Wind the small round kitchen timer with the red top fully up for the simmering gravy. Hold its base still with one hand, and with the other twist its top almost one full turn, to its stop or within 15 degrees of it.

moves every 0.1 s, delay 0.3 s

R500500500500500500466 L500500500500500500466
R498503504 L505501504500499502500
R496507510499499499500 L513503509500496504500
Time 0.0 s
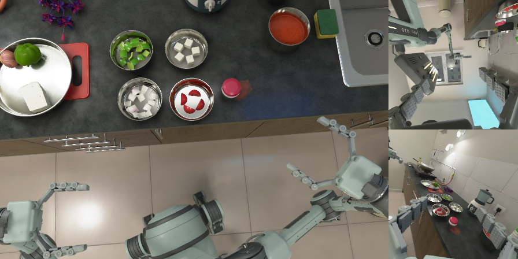C579 R563659275419508559557482580116e613739233 L441662232600507507492514599116e378737197

R493514519497498499500 L525506518500493507500
R490521527496497499500 L536508525500490510500
R489525531495497498500 L542510530500488511500
R488525532495497498500 L543510531500487512500
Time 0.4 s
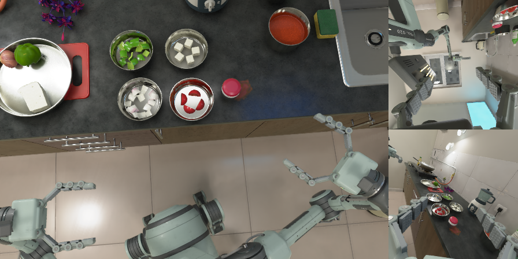C579 R562661278419509558556483581112e612740233 L445663235599511511487513598100e378736197

R487526531496498498500 L542510531500487512500e505473519
R487527531496498498500 L542511531500487512500e509473522
R487528531496497498500 L542511530500487512500e512470523
R487529532496497498500 L542510531501486512500e515467524
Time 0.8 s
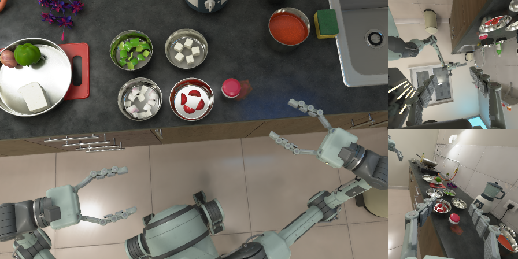C579 R557671292416515553551487585082e611742232 L464667248592528528469510594082e378727203

R487530531495497498500 L541511531501486512500
R487531529495498498500 L539512530500486513500
R487531527495498498500 L537511529500487513500
R486532526495497498500 L535511527500487513500
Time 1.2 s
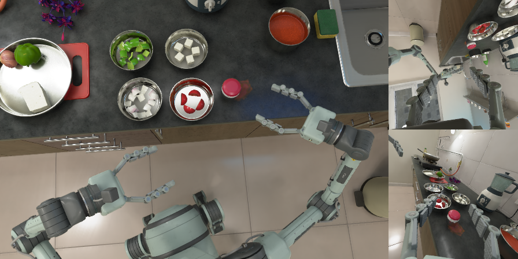C579 R551684306414521547546492588082e611743232 L482672262578544545450502586082e383713213

R487530522496497498500 L530510524501487511500
R490526517497498498500 L523508520501489510500
R492519512497499498500 L516506514500491508500
R494514508498499499500 L510505510500493506500
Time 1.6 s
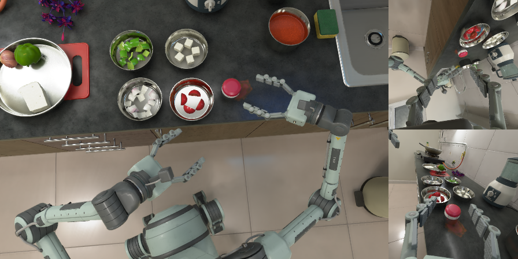C579 R545698318413527541542497591082e611741233 L498677274558558558435490575082e396696224

R497509504 L506503506501496503500
R498505502 L504501503500498501500
R499502501 L502501501500499501500
hold
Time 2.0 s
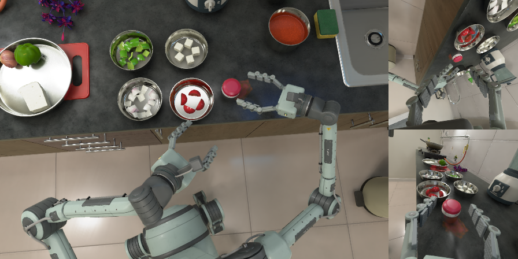C579 R542706323412530538540500592082e611740235 L505680280543563564428482567082e406685228

R500500500
hold
R500500500499500500500
R498504501 L500500500497496495500
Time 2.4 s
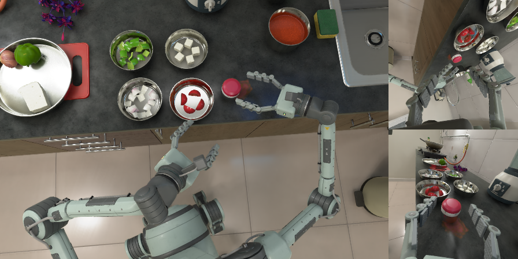C579 R541707323413530538540500592082e611741234 L506680280542564565427481566082e408684229

R496510502 L500500500493489489500
R494518503 L500500500488482482500
R492524504 L500500500484477476500
R490525505 L500500501482473472500e507514506
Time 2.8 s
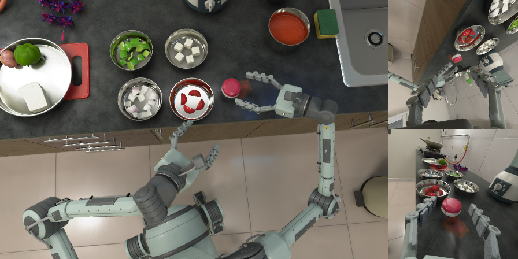C579 R541709323413531538540500592082e611741235 L506680280542563565423487562082e408685229

R489522505 L500500501480470469500
R491518504 L500501500479468468500
R493512503 L499500500479467468500
R495507502 L501500499479468468500
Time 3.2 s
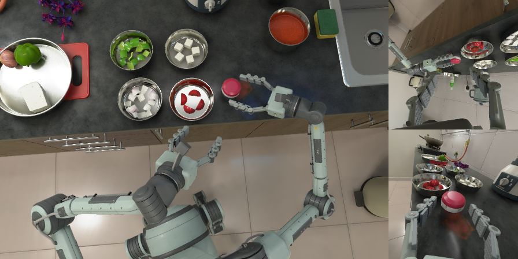C579 R537718325413531538540500592082e609745233 L506680280542564564409532528082e410688231

R497504501500500500464 L501500500480468468500
R498502501 L500500500481470470500
R499501501 L500500500483474473500
L500500500486479478500
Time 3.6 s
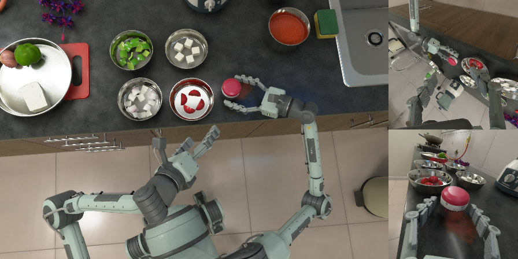C579 R534723326413531538540500592082e607748233 L506680280542564564437572470082e414694233

L500500500490484484500
L500500500494491491500
L500500500498497497500
hold
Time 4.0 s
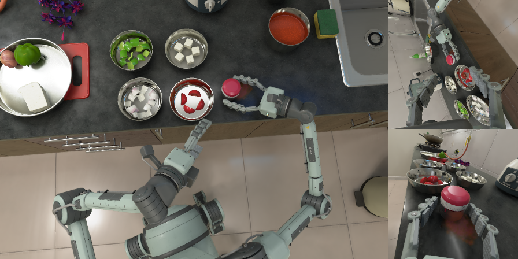C579 R533724327413531538540500592073e607748233 L506680280542564565483576437082e418699235

hold
hold
hold
R500496500 L500500500499499499500
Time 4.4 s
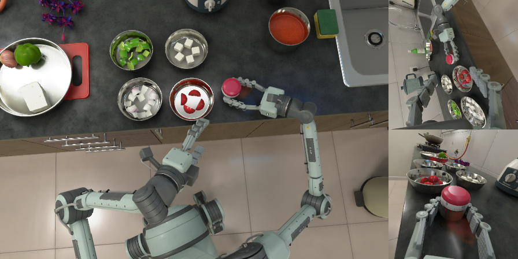C579 R533724327413531538540500592060e607748233 L506680280542564565491574433082e418700235

R499491499501500499500 L500500501498498498500
R498486497503500498500 L501502502498496496500
R498483495505500497500 L502503503497495495500
R497482492510500494500 L504505504496495495500
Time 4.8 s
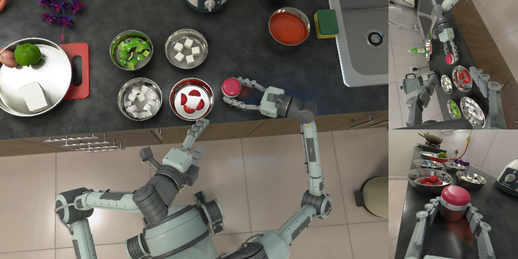C579 R533723327413531538540500592060e607748233 L506680280542564564492573433082e419700235

R496482490513499492500 L504506506496494494500
R495485488514499491500 L504507507497494494500
R495488488515499491500 L505508507497495495500
R495489488515499491500 L506508507497496495500
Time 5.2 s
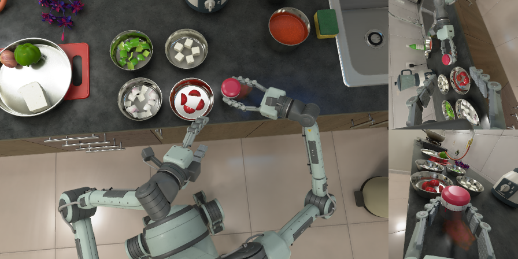C579 R532716324415533541539487591060e609744234 L507682282542564564502570429082e420702235

R495490488514499491500 L505508508497496495500
R495492487514499490500 L505508509497495496500
R495493486515500490500 L505508508497495496500
R494494486515500491500 L506509509497495495500
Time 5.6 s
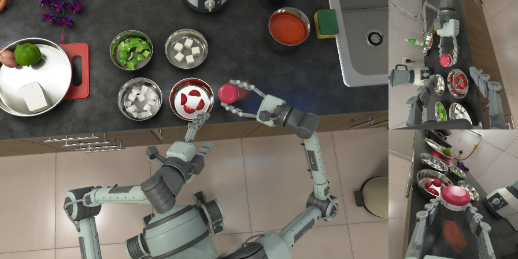C579 R530710319420535548534461586060e610744232 L509685285542564564514566426082e422705236

R494495486514499491500 L506509509497495494500
R495497487512499492500 L506508508497495495500
R495498489510499493500 L505507507498496496500
R496499491508499495500 L503507506498497496500
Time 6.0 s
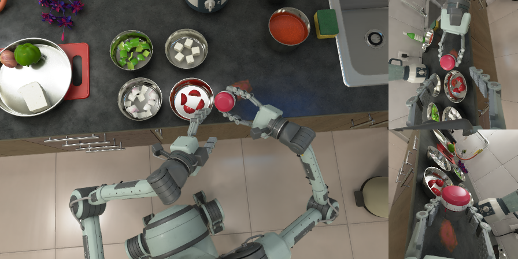C579 R527708313425535556527438574060e611745230 L511689290542564564524561424082e425708236

R497499493506500497500 L502505505498497497500
R498500496503500498500 L502502503499498498500
R499500498 L502501501
hold
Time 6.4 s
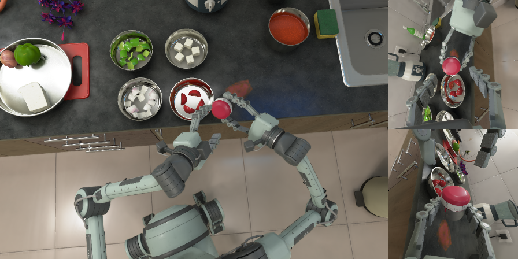C579 R526707308428534561519426564060e611746228 L513692293542564564532556424082e427711237

R500500499501500500500
L500500500
R500500500
L500501501499499499500
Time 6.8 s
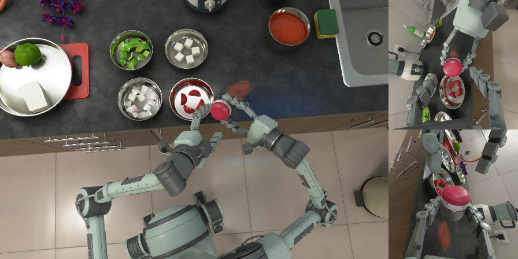C579 R525707307428534561518425563060e611747227 L514693293542564565534555424082e428711237

L502504504499498498500
L505508509499497497500
L508512513498497497500
L509514515498497496500
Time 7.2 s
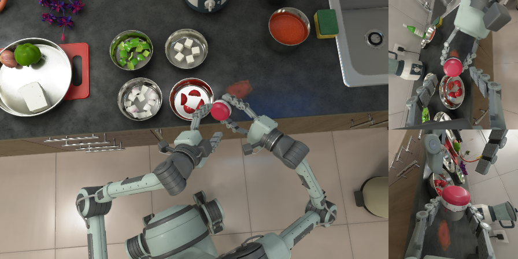C579 R525707307428533561518424563060e611747227 L514693294542564564535554424082e428712237

L508513513498497496500
L506510509498497497464
L503505505499498498500
L501502503500499499500
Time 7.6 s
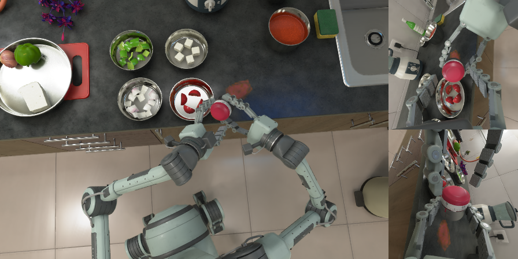C579 R525707307428533561518424563060e611747227 L517699299543563565541550424082e430715237

L500501501500499499500
L501500500
hold
hold
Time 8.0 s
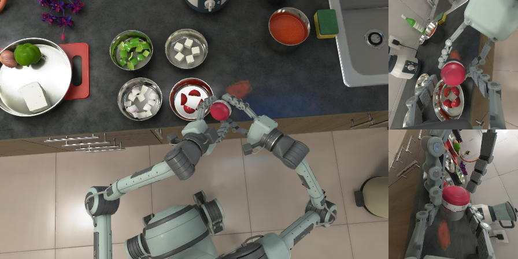C579 R525707307428533561518424563060e611747227 L519701302543563565545547424080e432716237

hold
hold
L500500500505507507500
L500500500510515516500
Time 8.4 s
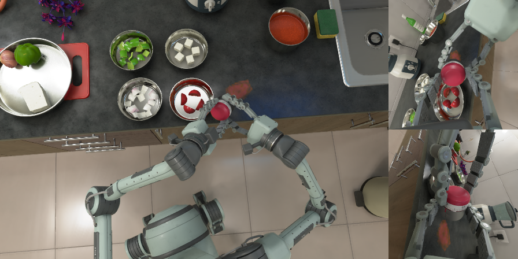C579 R525707307428533561518424563060e611747227 L519701302543563565545547424061e432717237

L500500500514522522500
L500500500517526527500
L500500500520530531500
L500500500522532533500
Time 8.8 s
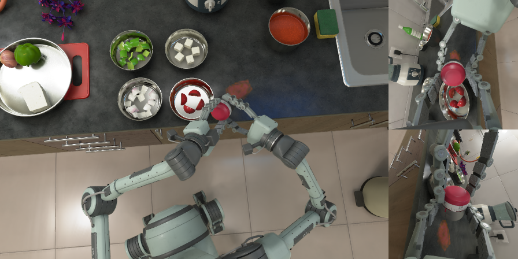C579 R525707307428533561519424563060e610748227 L519701302542563565525561424061e430714237

L500500500522533534500
L500500500522533534500
L500500500522533534500
L500500500522533534500
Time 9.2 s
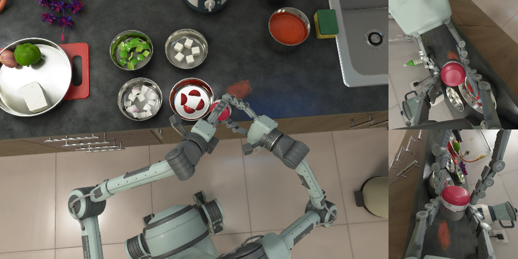C579 R525707307428533561518424562060e611748227 L519701302543563565460577451061e425706236

L500500500523534534500
L500500500522534534500
L500500500522533534500
L500500500523533534500
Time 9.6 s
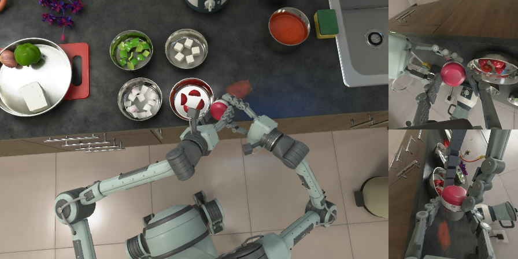C579 R525707307428533561518424562060e611748227 L519701302542563565414550507061e420697235

L500500500522533534500
L500500500522534534500
L500500500522534534500
L499500500522533534500
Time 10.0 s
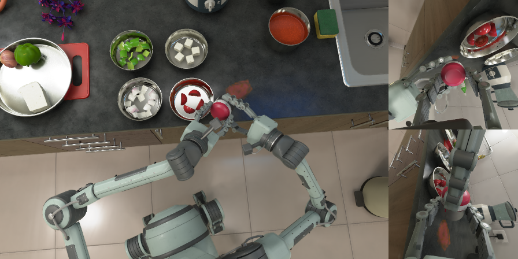C579 R525707307429533562518424562060e611747227 L519701302542563565420492560061e417689233

L500500500522533534500
L500500500522534535500
L500500500522534535500
L500500500522533534500
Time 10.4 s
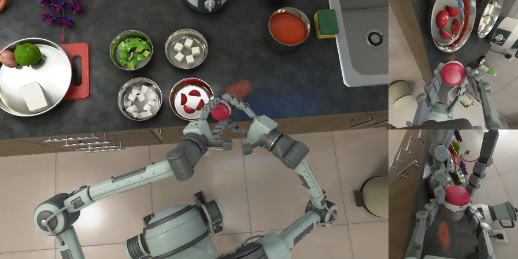C579 R525707307429534562518424563060e611747227 L519701302542563565476439575061e416682231

L500500500522533534500
L500500500522533534500
L500500500522533534500
L500500500522534534500
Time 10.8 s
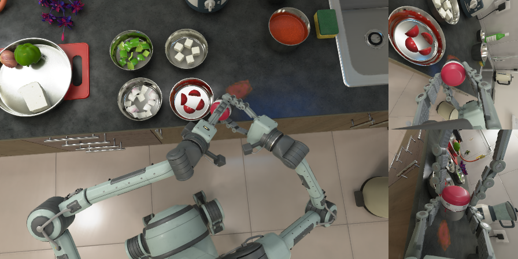C579 R525707307429533561518424563060e611747227 L519701302543563565546423544061e415676229

L500500500522534535500
L500500500522533534500
L500500500522533534500
L500500500522533534500
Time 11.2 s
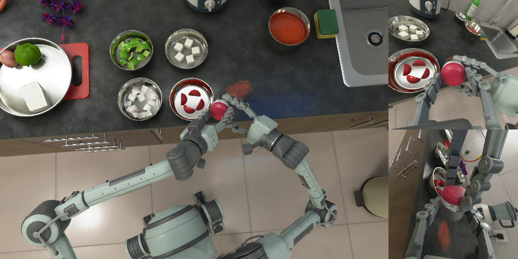C579 R525707307429533562519424563060e611747227 L519701302543563565588455486061e415671228

L500500500520530531500
L500500500517525526500
L500500500513519519500
L500500500508512513500
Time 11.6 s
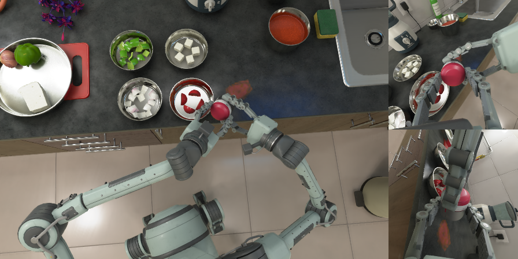C579 R525707307429533561518424563060e611747227 L519701302543563565576513437061e416667226

L500500500504506507500
hold
hold
L500500500500500500517
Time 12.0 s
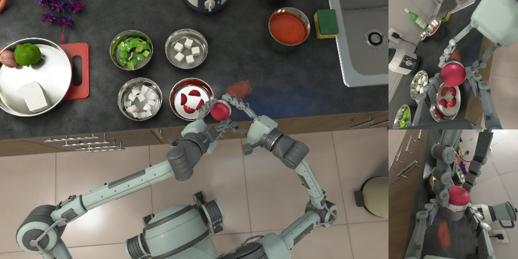C579 R525707307428533561518424563060e611747227 L519701302542563565552542425061e416665225

hold
hold
hold
hold
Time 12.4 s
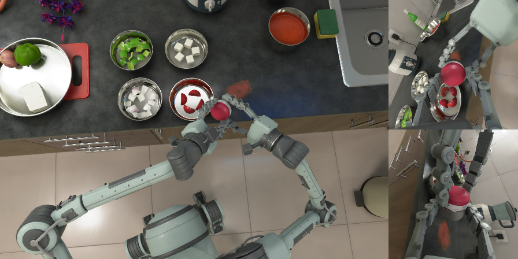C579 R525707307428533562519424562060e610748227 L519701302542563565552542425061e416665225

hold
L499499499
L496495494498498497500
L492489488497495494500
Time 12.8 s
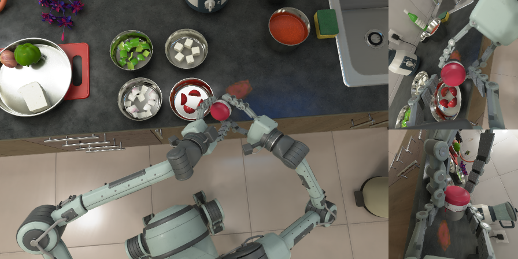C579 R525707307428533561518424563060e611747227 L519701302542563565551542425078e416665225

R501499502498500501500 L487481478496493494500
R502499506495500503500 L482476471496493494500
R504499510491501506500 L482478472496495495500
R506500513488501508500 L486484477497497496500
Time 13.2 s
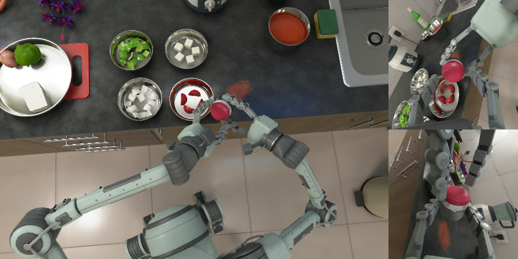C579 R525707307428533561518424563060e611747227 L516698298543563565557537427078e414664224

R507502514487501509500 L491489484
R506504513487501509500 L494493489
R506505513487501509500 L497496495
R506506512486500509500e501495504 L499498499
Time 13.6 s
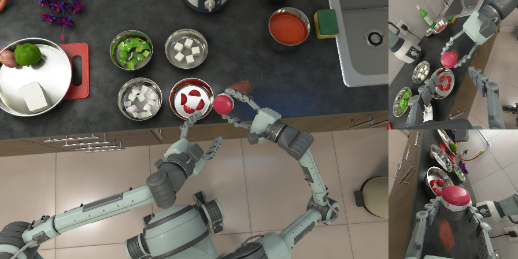C579 R527707312425535556525437573060e611745229 L509689287543563565565529429078e405659216

R506507512486500509500e501496503 L500500500
R505507512487501509500e500498503
R505509511487501509500
R505511511486501509500
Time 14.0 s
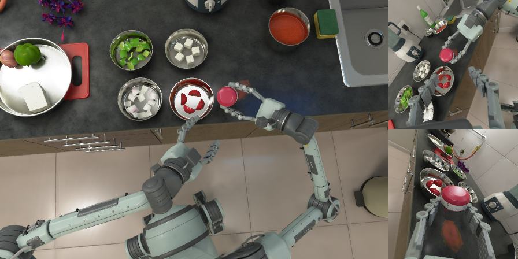C579 R530710318420536549533458585060e611743231 L508687285543563565565529429078e403658215

R505512510486501509500
R504513509487501509500
R504514508490501508500
R503514506492500505500
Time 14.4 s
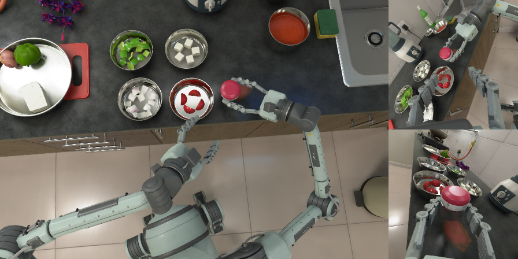C579 R532714323416534542538482591060e611743233 L508688285543563565564529429078e403658215

R502513504
R501511502499500501500
R500508501
R500504500
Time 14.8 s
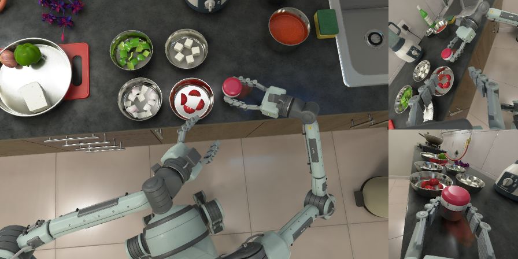C579 R534720326413531538540499592060e609745233 L508688285543563565564529429078e403658215

R500501500
hold
hold
hold
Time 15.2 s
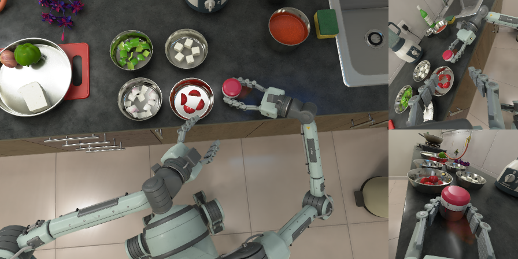C579 R534724326413531538540500592060e608747232 L508688285543563565564529429078e403658215

R500500500500500500519
hold
hold
hold
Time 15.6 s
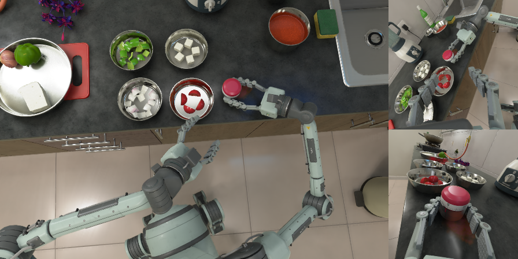C579 R534724327413531538540500592060e608747232 L508688284543563565564529429078e403658215

hold
hold
hold
hold
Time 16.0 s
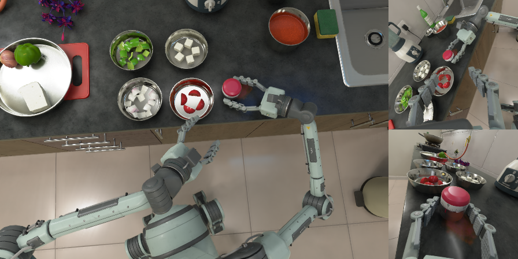C579 R534723327413531538540500592078e608747233 L508688284543563565564529429078e403658215

R503500498
R509499496
R516495493
R525491490
